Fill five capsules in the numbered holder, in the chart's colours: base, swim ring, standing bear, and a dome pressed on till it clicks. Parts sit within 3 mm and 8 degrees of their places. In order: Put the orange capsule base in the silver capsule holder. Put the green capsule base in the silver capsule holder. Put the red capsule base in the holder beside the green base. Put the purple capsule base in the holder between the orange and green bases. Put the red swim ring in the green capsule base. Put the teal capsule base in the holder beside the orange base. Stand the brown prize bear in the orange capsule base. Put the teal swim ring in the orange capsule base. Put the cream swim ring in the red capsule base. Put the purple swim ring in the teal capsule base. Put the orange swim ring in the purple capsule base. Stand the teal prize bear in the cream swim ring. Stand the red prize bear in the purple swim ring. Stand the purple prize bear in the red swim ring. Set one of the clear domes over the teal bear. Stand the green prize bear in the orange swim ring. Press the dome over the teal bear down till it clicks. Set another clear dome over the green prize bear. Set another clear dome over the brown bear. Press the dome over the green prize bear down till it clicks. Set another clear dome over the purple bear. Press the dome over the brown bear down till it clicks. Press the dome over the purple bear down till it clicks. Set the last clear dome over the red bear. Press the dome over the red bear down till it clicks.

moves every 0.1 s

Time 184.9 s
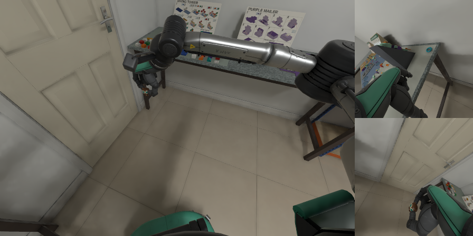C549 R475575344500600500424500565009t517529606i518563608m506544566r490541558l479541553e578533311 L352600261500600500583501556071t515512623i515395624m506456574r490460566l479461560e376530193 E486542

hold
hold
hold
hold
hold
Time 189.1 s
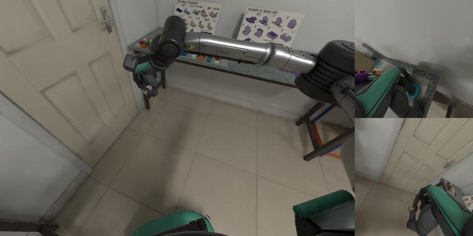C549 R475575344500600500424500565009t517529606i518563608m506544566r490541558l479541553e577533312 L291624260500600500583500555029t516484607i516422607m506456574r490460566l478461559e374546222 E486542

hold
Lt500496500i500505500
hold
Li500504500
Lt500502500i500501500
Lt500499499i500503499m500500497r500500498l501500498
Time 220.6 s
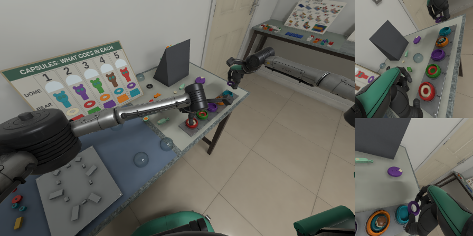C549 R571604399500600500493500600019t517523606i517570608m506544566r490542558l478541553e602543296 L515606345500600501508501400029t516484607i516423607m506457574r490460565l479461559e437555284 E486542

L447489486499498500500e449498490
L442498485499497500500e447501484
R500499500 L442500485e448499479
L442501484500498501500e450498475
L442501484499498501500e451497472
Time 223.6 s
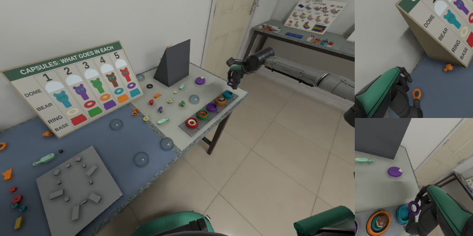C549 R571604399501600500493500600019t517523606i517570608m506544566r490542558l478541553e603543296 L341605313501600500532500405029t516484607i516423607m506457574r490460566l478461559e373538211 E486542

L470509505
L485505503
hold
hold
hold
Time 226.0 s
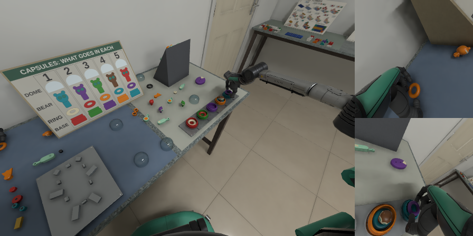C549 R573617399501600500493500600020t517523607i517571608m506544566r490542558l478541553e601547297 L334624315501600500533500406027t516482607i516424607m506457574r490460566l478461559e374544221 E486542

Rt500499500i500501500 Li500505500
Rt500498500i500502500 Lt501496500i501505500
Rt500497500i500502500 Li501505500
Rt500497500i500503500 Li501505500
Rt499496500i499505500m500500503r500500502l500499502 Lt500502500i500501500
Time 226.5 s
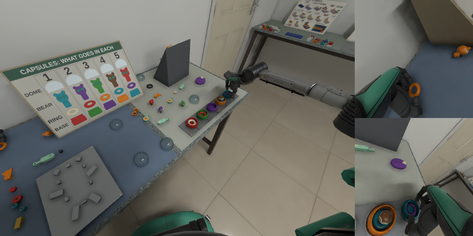C549 R573617399501600500493500600025t517519607i517574608m506544566r490542558l478541553e601547297 L334624315501600500533500406020t517479607i517430608m506457574r490460566l478461559e374544221 E486542

Rm500500505l501498503 Lt499499499i500502499m500500498r500500498l501500498
Rm500500506r500497504l500499502 Lm500500497r500500497
Rt500499500m500500505r500498504l500500502 Lt500495499i500503499m500500497l501500497
R500495500l500500502 L500494500i500504499m500500497r500500497
R500486500m500500502r500500502 L500484500m500500497r500500497l500500498
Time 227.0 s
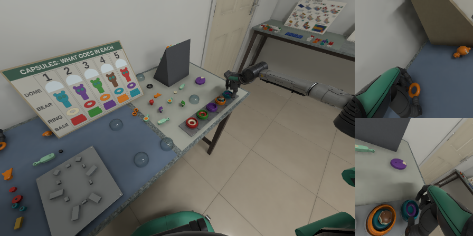C549 R573616399501600500493500600029t516516607i516577608m506544573r490540564l478540557e601547297 L334623315501600500533500406019t516478606i517430607m506457570r490460562l479461556e374544221 E486542

R495475500500501501500r500500502l500500502 L502469500m500500497l500500498
R487467501500503501500r500500502 L505455499m500500497r500500497l500499498
R475470503500507500500l501500501e493489509 L517453497500501500500
R464481506500513500500l501500501e484492515 L534465496500502500500m500499498r500499498l500499499
R456492507500517500500 L549482496500503500500
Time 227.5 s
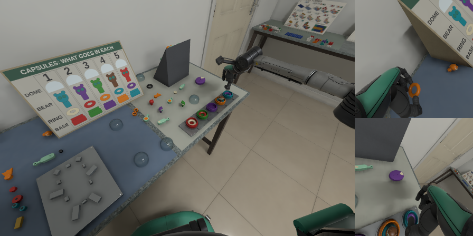C549 R561604401500600500506500600029t516516607i516577608m506544574r490540566l479540559e599543299 L343604314500600500531500405019t517477606i517430608m506456566r490460559l479460554e373538213 E486542

R451498508499518500500l500499501 L557493496500504500500
R454499507500516500500 L560498496500504500500
R465500505500512500500 L560500496499504499500m500500499r500499499l500499499
R479500502500508499500 L560500497499504499500
R491500501 L560500500500503499500
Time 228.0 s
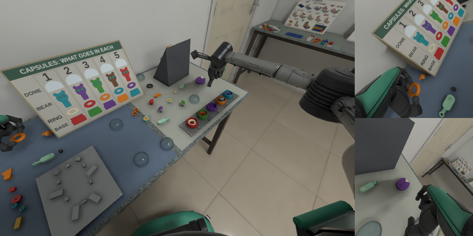C549 R544603403500600500527500596029t516516607i516577608m506544574r490540566l478539560e585543308 L373603312500600500525500403019t517477606i517430608m506456565r490458558l478459553e374535205 E486542

L560500504500503500500
L560501508500504500500
L559501512499505499500
L558500515499505499500e499509529
L557499518500504499500e501509536
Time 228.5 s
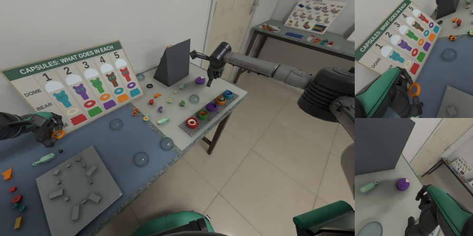C549 R544604403501600500527500596029t516516607i516577608m506544574r490540566l478539560e584543308 L403603317500600500518500402019t517477606i517430608m506456565r490458558l478459553e373539214 E486542

L557499518500504500500
L558501518500504500500
L557500518500504500500
L557500518500504500500
L557500518500504500500e517512547
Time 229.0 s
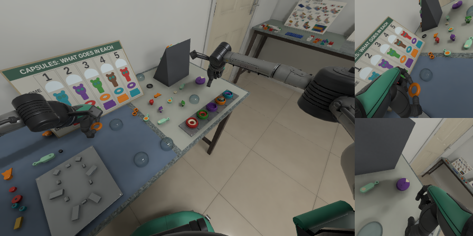C549 R544604403501600500527500596029t516516607i516577608m506544574r490540566l478539560e584543308 L432603326500600500511500401019t517477606i517430608m506456565r490458558l478459553e377545235 E486542

L557500518500504500500e521510547
L557499518501504500500e524510545
L557499517501503500500e528510544
L557500517500503500500e532510543
L557499518500504500500e535508541
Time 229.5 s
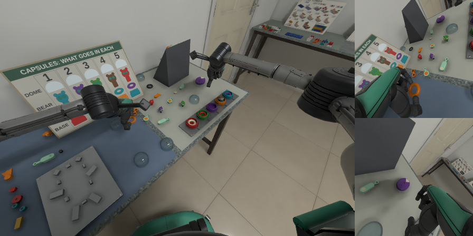C549 R544604403501600500527500596029t516516607i516577608m506544574r490540566l478539560e584544308 L461604336500600500505500400019t517477606i517430608m506456565r490458558l478459553e390551259 E486542

L558500518500504499500e538507538
L557500518500504499500e541505535
L557499517501504500500e544504532
L557499517501504500500e546503529
L557500517501504500500e548502526
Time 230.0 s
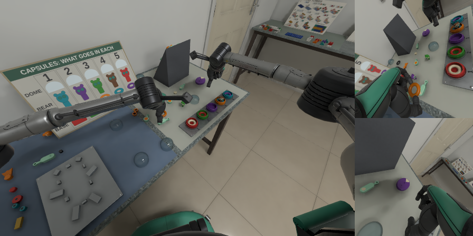C549 R544604403501600500527500596029t516516607i516577608m506544574r490540566l478539560e584543308 L490603345500600500498500400019t517477606i517430608m506456565r490458558l478459553e411553277 E486542

L557500518500504499500e550500523
L557499518500503499500
L556499517501503500500
L555499517501504500500
L548500515
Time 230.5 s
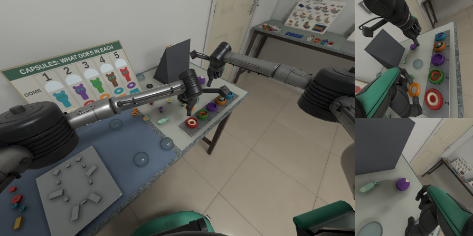C549 R544603403500600500527500596029t516516607i516577608m506544574r490540566l478539560e584543308 L519603353500600499492499400019t517477606i517430608m506456565r490458558l478459553e439553285 E486542

L537500512501502499500
L523500507501502499500
hold
L501499501
hold
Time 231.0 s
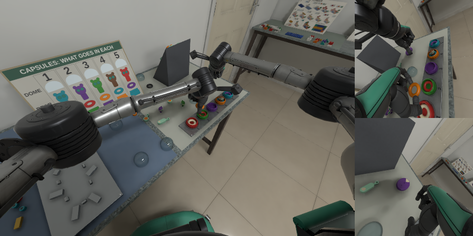C549 R544604403501600500527500596029t516516607i516577608m506544574r490540566l478539560e584543308 L527603356500600500490500401019t517477606i517430608m506456565r490458558l478459553e451552286 E486542

hold
hold
B501499500
B505491500
B511478500
B519464500
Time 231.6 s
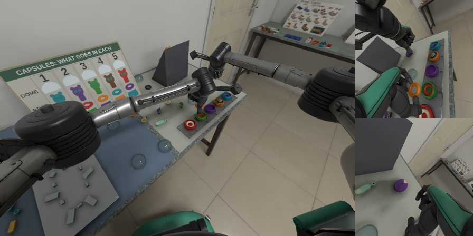C549 R544603404501600501527499596029t516516607i516577608m506544574r490540566l478539560e584544308 L527602357501600501490501401019t517477606i517430608m506456565r490458558l478459553e451552286 E486542

B523456500
B524455500
L501501501 B520462500
B512477500
hold
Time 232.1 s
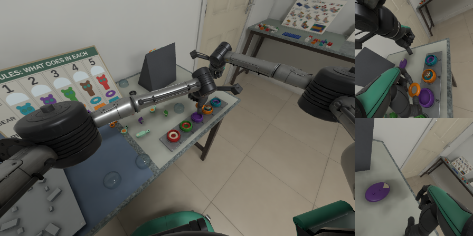C549 R543605403500600499527501596029t516516607i516577608m506544574r490540566l478539560e582543307 L527604355500600499490499401019t517477606i517430608m506456565r490458558l478459553e449552284 E486542

hold
hold
hold
hold
hold
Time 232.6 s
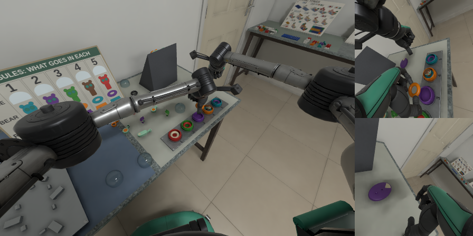C549 R544604403500600500527500596029t516516607i516577608m506544574r490540566l478539560e584543308 L527603356500600500490500401019t517477606i517430608m506456565r490458558l478459553e450552285 E486542

hold
hold
hold
hold
L501507500
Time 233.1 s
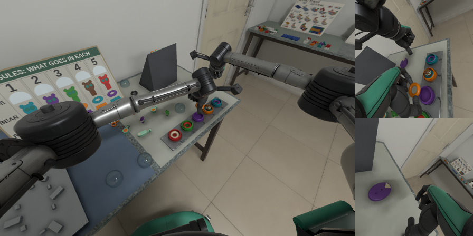C549 R544604403500600500527500596029t516516607i516577608m506544574r490540566l478539560e584543308 L527603356501600500490500401019t517477606i517430608m506456565r490458558l478459553e451552286 E486542

L501514499
L500522498
L500524498
L500522498
L501515499
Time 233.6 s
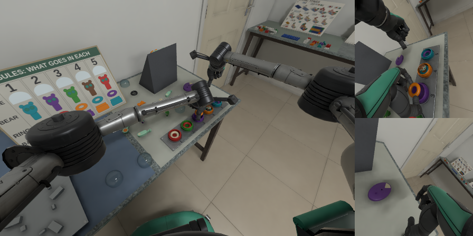C549 R544604403500600500527500596029t516516607i516577608m506544574r490540566l478539560e584543308 L527614355501600500490500401019t517477606i517430608m506456565r490458558l478459553e452557284 E486542

L500511500
L500509500
hold
L500502499
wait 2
Lt500499499i501502499
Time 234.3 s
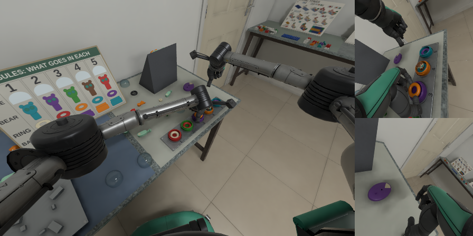C549 R544604403500600500527500596029t516516607i516577608m506544574r490540566l478539560e584543308 L527617355501600500490500401019t517477606i517430608m506456565r490458558l478459553e452559284 E486542

Lt501500500i500501500
Lt500501500i500499500
Lt500502500i500499500
Lt499503500i500498500
Lt499503500i499497500
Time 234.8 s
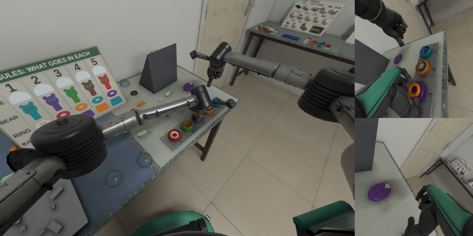C549 R544604403500600500527500596029t516516607i516577608m506544574r490540566l478539560e584543308 L527617355501600500490500401022t517479607i517428608m506456565r490458558l478459553e452559284 E486542

Lt499505500i499494499m500501503r500500502l500501502
Li499495500m500500506l501502503
Lt500502500m500500506r500503504l500501502
Lm500500506r500503504l500500502
L500494500l500500502
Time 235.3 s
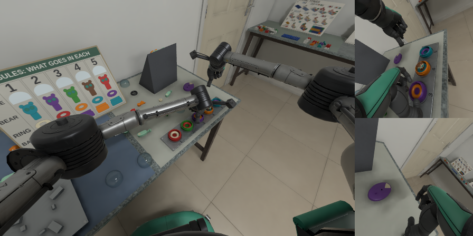C549 R544604403500600500527500596029t516516607i516577608m506544574r490540566l478539560e584543308 L527617355501600500490500401029t516484607i516423608m506456572r490461562l478460555e452559284 E486542

L500484500r500500502
L493473497m500500501l500500502e486488505
L480465492500498500500r500499501l500500502e471486505
L464469488500496499500r500499501e457491502
L452483483500493498500r500499502l501501502e448499496
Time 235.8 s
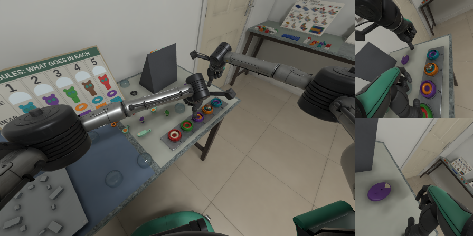C549 R544604403500600500527500596029t516516607i516577608m506544574r490540566l478539560e584543308 L520604353501600501492501400029t516484607i516422608m506456574r490461564l478460558e442554285 E486542

L445495480500492498500e444504490
L443500479500492498500e444505485
L443500479500492498500e446504480
L443500479500492498500e448503476
L443500479500493498500e450501473
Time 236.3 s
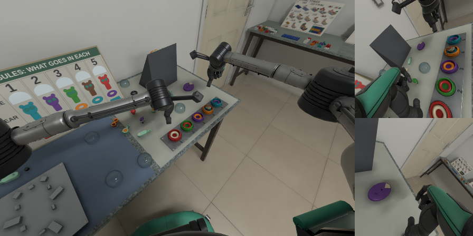C549 R544604403500600500527500596029t516516607i516577608m506544574r490540566l478539560e584543308 L493603343505600502506502400029t516484607i516422608m506456574r490460566l479461560e414556277 E486542

L442501478500493499500e452500469
L442501479500492499500e455498466
L443500479500492498500e457496462
L443500479500493498500e460494459
L443500479500493498500e463492456
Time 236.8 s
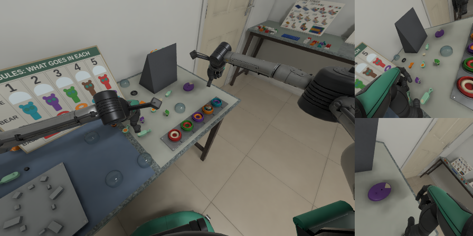C549 R544604403500600500527500596029t516516607i516577608m506544574r490540566l478539560e584543308 L464603332508600504519502402029t516484607i516422608m506456574r490460566l479461560e392555259 E486542

L443500479500493499500e467489454
L443500479500492499500
L444500479500492498500
L444500479500493498500
L444500479500493498500
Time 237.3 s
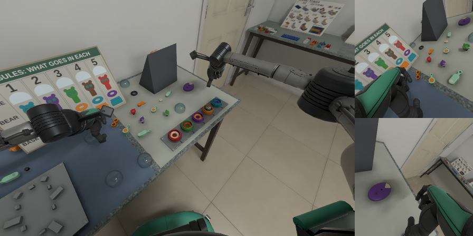C549 R544604403500600500527500596029t516516607i516577608m506544574r490540566l478539560e584543308 L435603322511599506532502405029t516484607i516422608m506456574r490460566l479461560e377549234 E486542

L443499479500493498500
L444500479500492498500
L444499479500492499500
L444500479500493498500
L443499479501493498500
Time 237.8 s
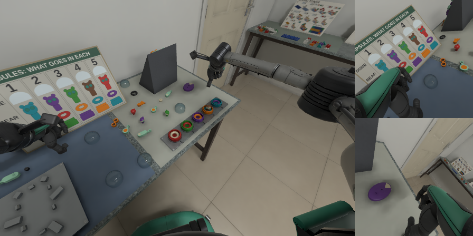C549 R544604403500600500527500596029t516516607i516577608m506544574r490540566l478539560e584543308 L407603311514599508544501410029t516484607i516422608m506456574r490460566l479461560e373538210 E486542

L443500479501492498500
L444499479501492498500
L444499479500493498500e506488472
L444499479500493499500e507490476
L444499483501492499500
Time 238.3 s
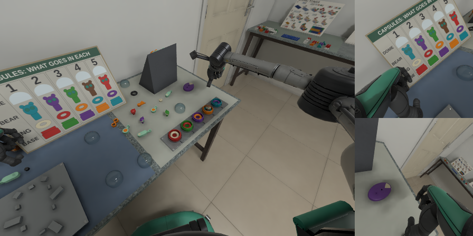C549 R544604403500600500527500596029t516516607i516577608m506544574r490540566l478539560e584543308 L378603301516598511555501417029t516484607i516422608m506456574r490460566l479461560e376530194 E486542

L443500489500492499500
L445500502500492499500
L449500518500492499500
L458501526500494500500
L470500525500495500500
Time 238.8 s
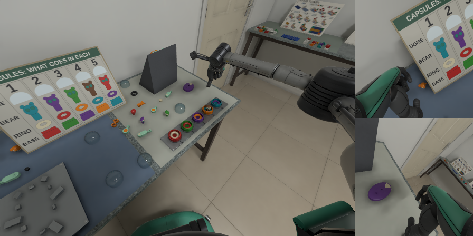C549 R544604403501600500527500596029t516516607i516577608m506544574r490540566l478539560e584544308 L352604304516598513565499424029t516484607i516422608m506456574r490460566l479461560e375532198 E486542

L483500516
L493499508
hold
L501499500
hold
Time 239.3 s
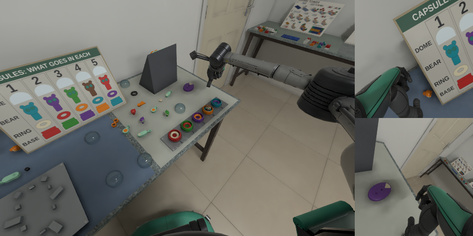C549 R544604403500600500527500596029t516516607i516577608m506544574r490540566l478539560e584544308 L347604309516598514567499426029t516484607i516422608m506456574r490460566l479461560e374534203 E486542

L502503501t501495500i501505500
L503509503498501498500
L507517506496502495500i500505500
L509524509495502492500t500497500i500503500
L510528509495502492500t499500499i500502499l500500499
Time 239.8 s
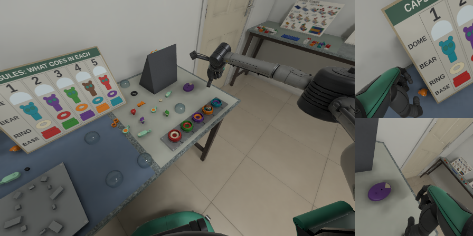C549 R544604403500600500527500596029t516516607i516577608m506544574r490540566l478539560e584544308 L350610311522597509566492425021t517479607i517428608m506456574r490460566l479461560e374537208 E486542

L508526507496502495500t499501500i500501500l500499500
L505521504498501498500i500501500l500499500
L503518502t500498499i500504499m500500499r500500499l500500499
L502516501t500499500i500501500m500500501r499500500l500501500
L500513500t501498500i500499500
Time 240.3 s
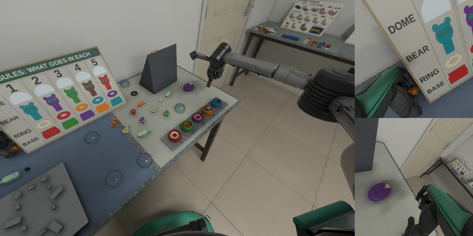C549 R544604403500600500527500596029t516516607i516577608m506544574r490540566l478539560e584544308 L353621313527596505564486424019t516478606i517431607m506456574r490460565l479461559e374541214 E486542

L500508500m500500501r500500501
L500504500
hold
hold
hold
Lt500495500i500505500
